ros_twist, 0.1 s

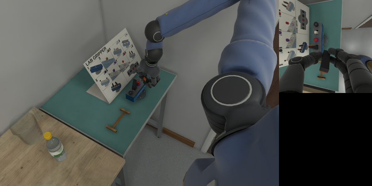R 231 -750 222, 8 -27 -96, -79 57 -23, 15, tips 0 -20 176, 15 17 177, -15 19 178. Base. Camera 313 60 1071, -4 -65 -76, -100 5 0

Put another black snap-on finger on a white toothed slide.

twist: {linear: {x: 0.066, y: -0.248, z: -0.063}, angular: {x: 0.02, y: 0.08, z: 0.16}}
gripper: {position: 0.000}
thumb: {thumb_x: 0.000, thumb_y: 0.000, thumb_z: 0.000}
index: {index_x: 0.000, index_y: 0.000, index_z: 0.000}
middle: {middle_x: 0.000, middle_y: -0.011, middle_z: -0.001}
cmd_vel: {linear: {x: 0.000, y: 0.000}, angular: {z: 0.00}}
